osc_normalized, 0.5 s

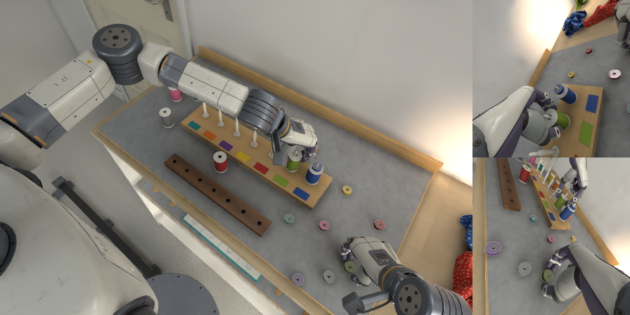R 436 -363 25, 0 0 -100, 71 71 0, 32, tips 15 23 124, 23 71 125, 7 70 125, -10 40 66, -22 39 60. L 572 -119 84, 7 5 -100, -77 64 -2, 29, tips 15 -23 124, 24 -66 126, 6 -67 125, -10 -43 56, -22 -42 51. Camera 167 -262 672, 43 37 -82, 63 -78 -2

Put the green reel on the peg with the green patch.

[0.000, 0.000, 0.000, 0.000, 0.000, 0.000, 0.91, 0.001, 0.033, 0.000, 0.000, -0.049, 0.001, 0.000, -0.049, 0.000, 0.000, 0.000, 0.000, 0.000, 0.000, 0.000, -0.002, -0.001, 0.053, 0.000, 0.000, 0.000, 0.15, -0.005, 0.101, 0.013, 0.007, -0.083, 0.008, 0.000, -0.070, 0.008, 0.000, 0.000, 0.000, 0.002, 0.003, 0.013]
